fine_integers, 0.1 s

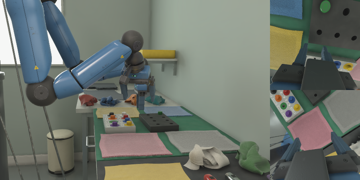R 444 -99 1004, 20 42 -88, 90 -43 0, 94. L 533 300 875, 0 0 -100, 0 -100 0, 44. Base. Camera 246 -1070 1181, 18 97 -15, 98 -18 1
44376,-9906,100391,-23824,-15096,-5927,9400,53311,30032,87520,-31396,-69,-4,4371,0,0,0

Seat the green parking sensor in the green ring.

44418,-9912,100347,-23818,-15093,-5920,9400,57282,29894,87585,-31397,-62,-84,4371,10,11,1
